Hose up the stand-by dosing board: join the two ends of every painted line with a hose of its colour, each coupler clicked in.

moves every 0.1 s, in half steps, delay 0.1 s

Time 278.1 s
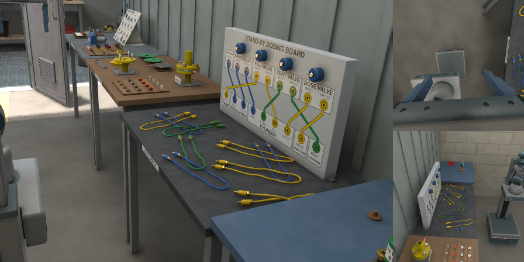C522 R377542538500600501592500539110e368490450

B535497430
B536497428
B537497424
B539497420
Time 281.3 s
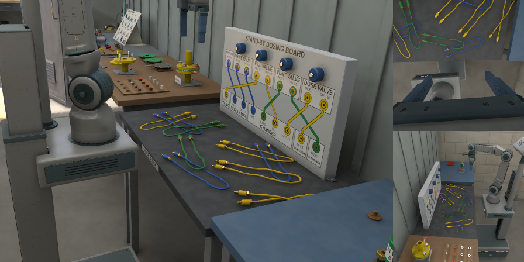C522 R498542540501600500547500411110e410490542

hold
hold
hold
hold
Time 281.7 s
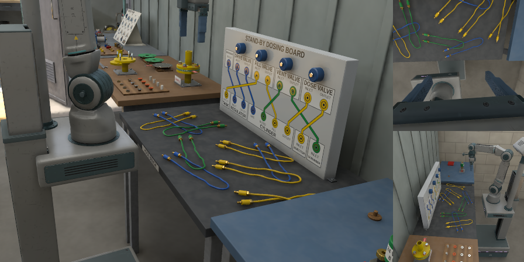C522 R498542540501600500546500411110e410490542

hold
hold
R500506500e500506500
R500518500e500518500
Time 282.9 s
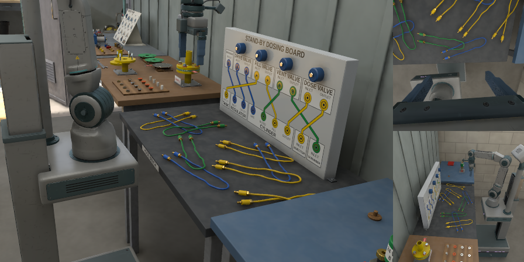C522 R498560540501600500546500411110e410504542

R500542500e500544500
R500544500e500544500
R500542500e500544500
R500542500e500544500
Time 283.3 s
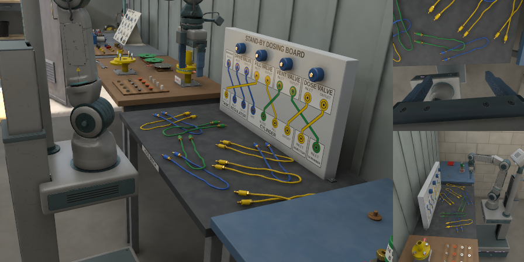C522 R498569540501600500546500411110e410513542

R500542500e500544500
R500544500e500544500
R500544500e500544500
R500544500e500544500
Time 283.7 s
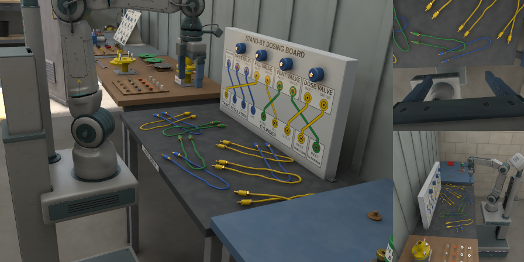C522 R498577540501600500546500411110e410522542

R500544500e500544500
R500544500e500544500
R500538500e500544500
R500528500e500542500
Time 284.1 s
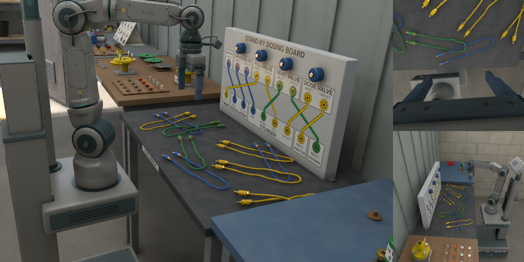C522 R498586540501600500546500411110e410531542

R500514500e500526500
hold
hold
hold
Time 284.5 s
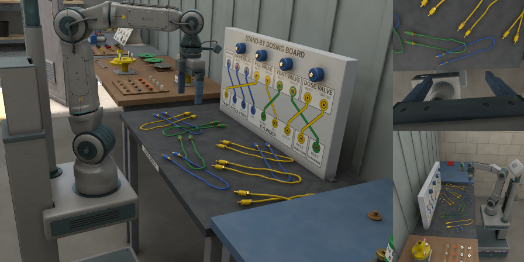C522 R498588540501600500546500411110e410536542

hold
R500502500500498500493
R504504501502484498500
R509508502503470495487
R513514504505462495500
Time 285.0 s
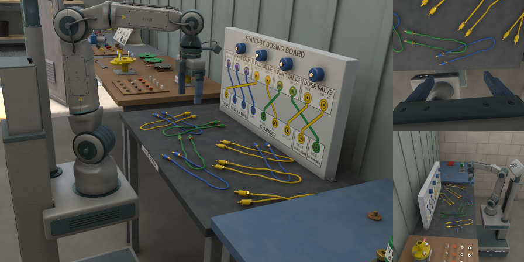C522 R498589540501600500549500413103e410536542

R515518505507462493483
R520522507508462490500
R520524507508462490484
R521526506509462492500
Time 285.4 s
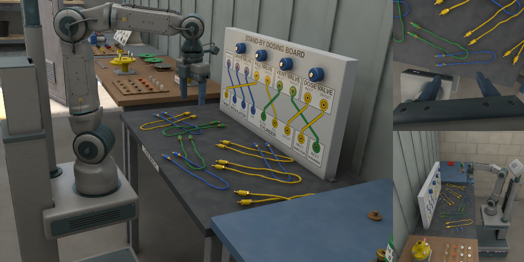C522 R501592541506600505571500429073e410536541

R524526508511462492487
R522526508513462494500
R521526506513462494491
R521526506513462494500
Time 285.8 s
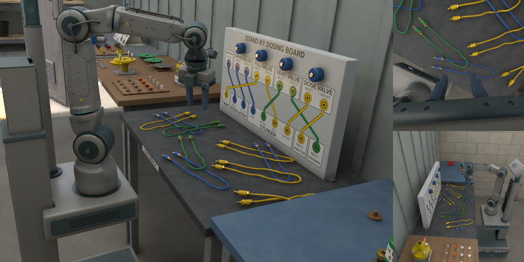C522 R506598543508598516588500453035e415536539

R521526506513462494493
R522526508513462495500
R521526506514462497497
R521526506514462497500
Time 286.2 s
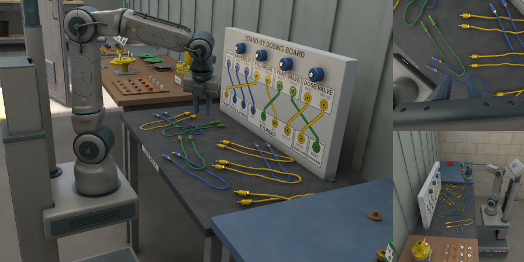C522 R510603544507597525597500475028e420535538

R521526506514462497500
R521526506514462499500
R521526506513462502500
R521526504513462502500
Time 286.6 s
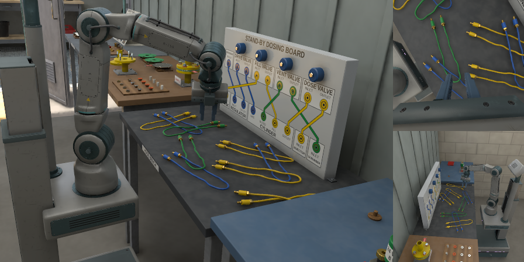C522 R515608545500594535600500502025e430536538

R521526506514462501500
R521526506515462503500
R521526506513462504500
R521526506511462504500
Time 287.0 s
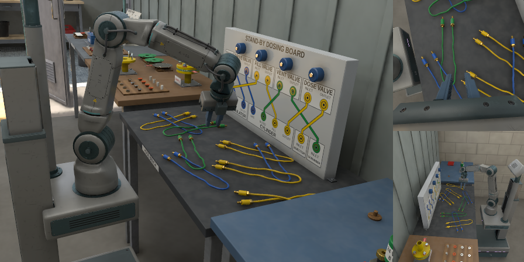C522 R520614546486589543595500531025e446539536

R521526504511462506500
R521526504512462508500
R521526504512462508500
R521526506512462508500
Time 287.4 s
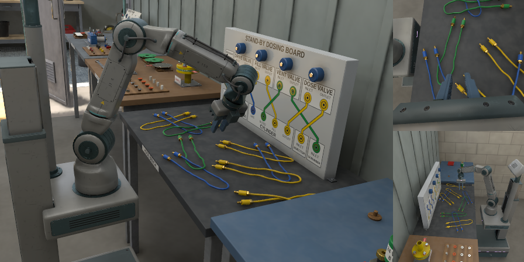C522 R524619547470585543583501556025e460544535

R521526506512462508500
R521530504510462508500
R519532503508462509500
R517538505508462509500
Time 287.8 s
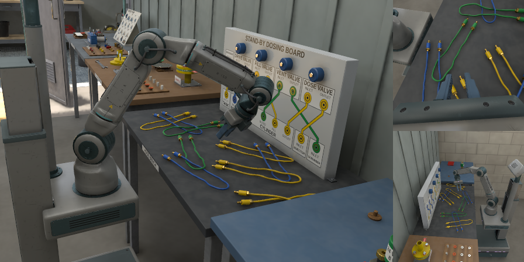C522 R528624548456580540568500573025e470549534

R515544505506462509500
R511554502503462507500
R508560501503464504500
R504544499502476502500
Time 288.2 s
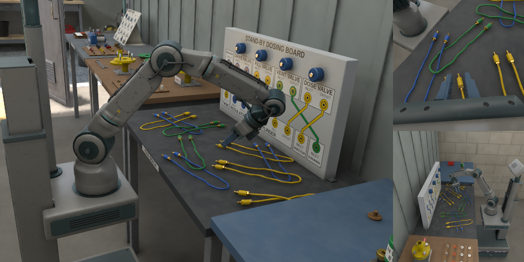C522 R531634549441575528543500590025e484560535

hold
hold
hold
hold
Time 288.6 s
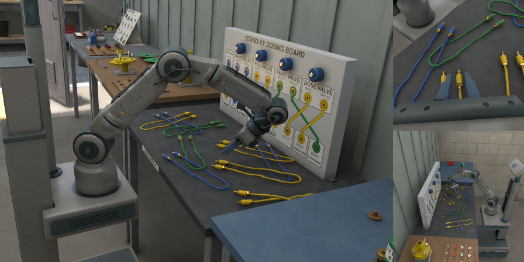C522 R531638549438575524536500593025e486561535

R500524500497498494500
R500546500496498489500
R498552500496500491500
R500540500
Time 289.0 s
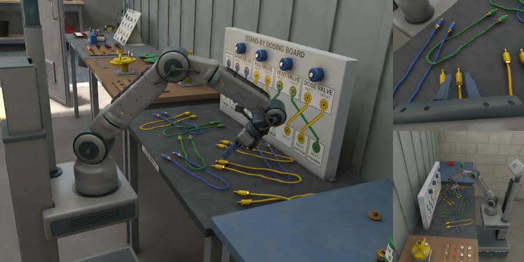C522 R531642549441577522535500594025e486561536

R502528500
R502516500
hold
hold
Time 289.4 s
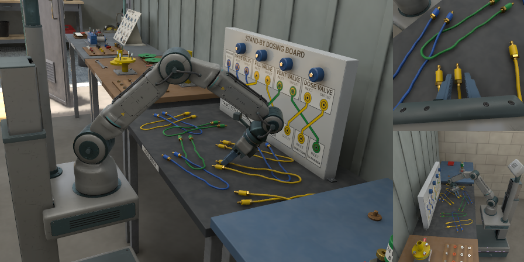C522 R531649549442579522536500593025e487562536

R500500500500500500475
hold
hold
hold
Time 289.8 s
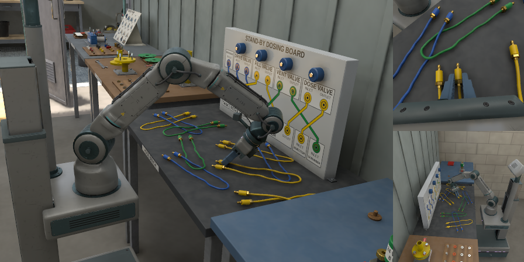C522 R531649549442579522536500593014e487562536

R500492500
R502460502500510500500
R504424501500520500500
R513408502500532500500
R521416502500538500500
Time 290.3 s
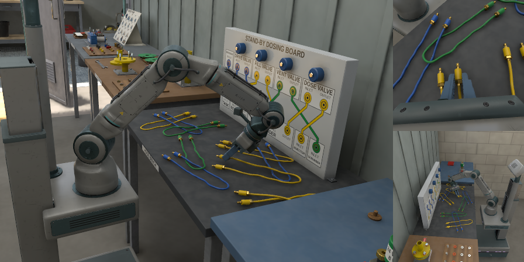C522 R532639549445579527544500590014e483558535

R531432502500540500500
R535444502500542500500
R537454501500542502500
R537458501500542502500
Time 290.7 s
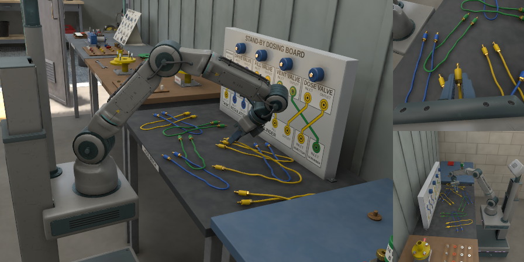C522 R537627549453579540565500576014e480556533

R536460499502540500500
R536462499502540500500
R536462497500542500500
R534462498500542500500
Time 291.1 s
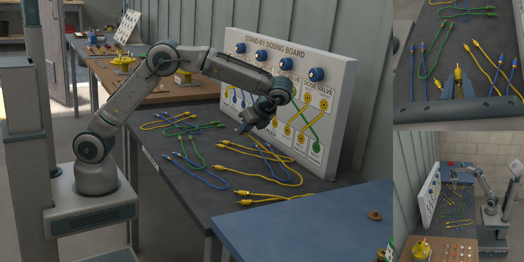C522 R544619549466578552584500555014e479556531

R532462498500542500500
R532464496500542500500
R529464495500540500500
R529462493502540500500
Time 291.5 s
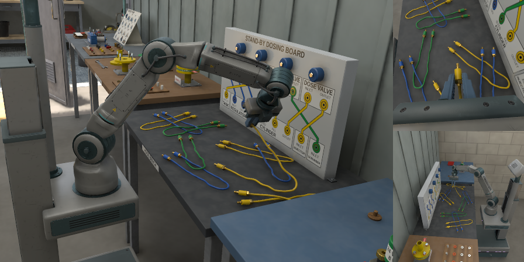C522 R552610548484578560597500525014e475553530

R529466493502542500500
R528470495500542500500
R526478497500540500500
R526484499500540500500
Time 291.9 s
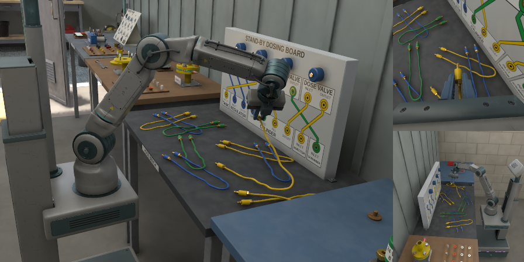C522 R557604547500578563600500500014e472551531

R528494497500542500500
R526498497500542500500
R526506499500540500500
R527514501500540500500
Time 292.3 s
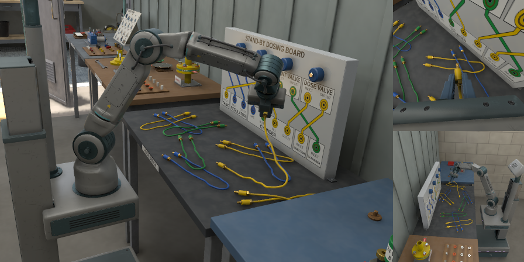C522 R562602547518577561596500472014e467548532

R525522503500542498500
R525528505500542498500
R525532505500542500500
R527536505500542500500
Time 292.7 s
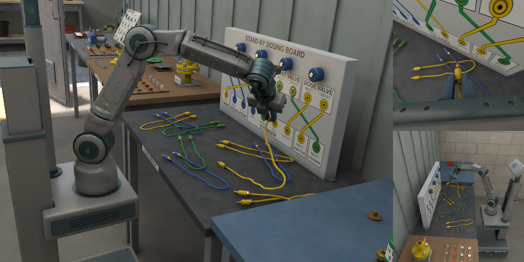C522 R568606547535577553584500446014e463545535

R528538507500542500500
R530542509500540498500
R539550511500540498500
R545556514500540500500
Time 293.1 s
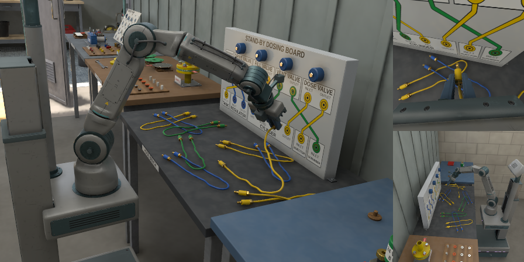C522 R573614549549577542565500424014e462545538

R553562521500536500500
R553560523498530500500e544526539
R536540518498518500500
hold
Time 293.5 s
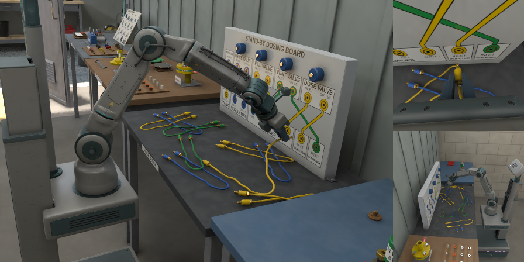C522 R585627553558577527543500410014e470549546

R500500500
hold
R500502500
hold
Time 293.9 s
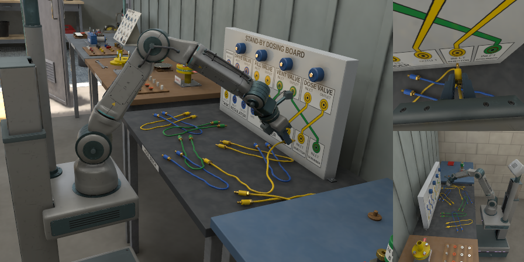C522 R585628553558577526541500409014e470549546

hold
hold
hold
hold
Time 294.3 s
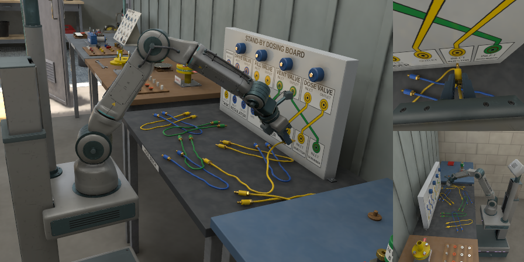C522 R585628553558577527542500409014e470549546

hold
hold
R515494505502502498500
R528490511502504498500
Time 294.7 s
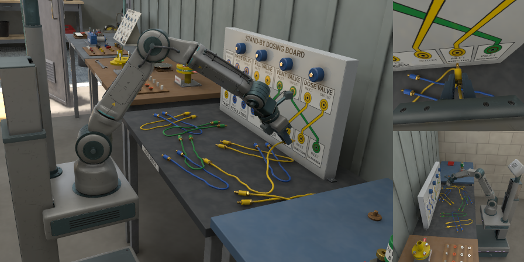C522 R585628553558577527542500409014e470549546

R533492514
R529496515500502498500
R527498511501500496500
R529500513503500493500
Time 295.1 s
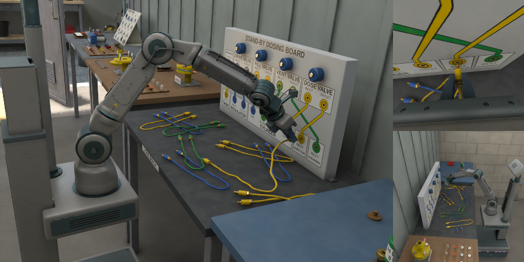C522 R591626555559576526540500408014e474552548

R531498515505500493500
R535498516504502491500
R534498518
R523500512501500494500
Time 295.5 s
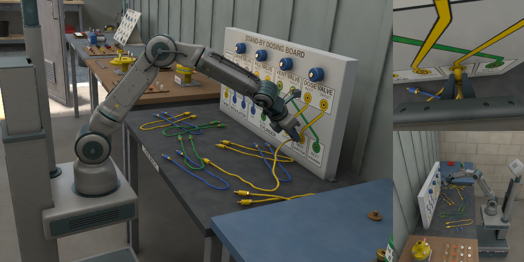C522 R594626557561574527540501408014e476554547

R507500505500500498500
R491500498498500502500
R489500498496500503500
R494500499
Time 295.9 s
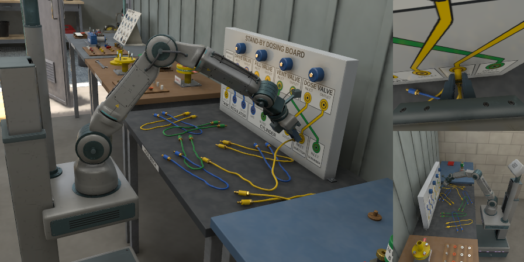C522 R594626557561575526540500408014e476553548

R496500501
R496500501
hold
hold
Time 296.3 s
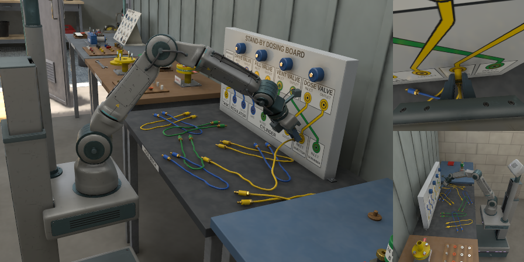C522 R594626557561575526540499408014e476553548

hold
hold
hold
hold
